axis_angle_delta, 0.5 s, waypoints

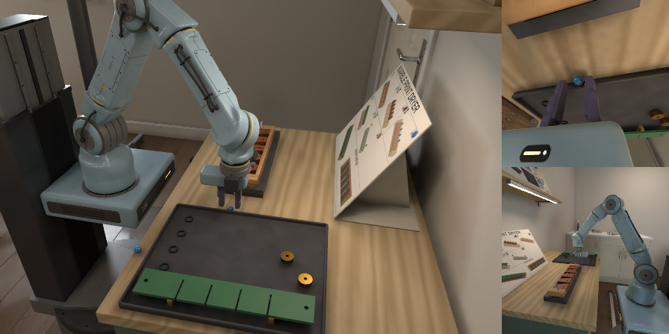R 488 -168 28, 0 1 -100, 100 1 0, 27. Base. Camera 654 -872 575, -16 84 -53, 98 20 2

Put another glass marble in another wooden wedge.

position: -0.4 -0.1 -1.2; rotation: 0.26 0.22 -0.94 0.1
base: 0.0 -0.1 0.0
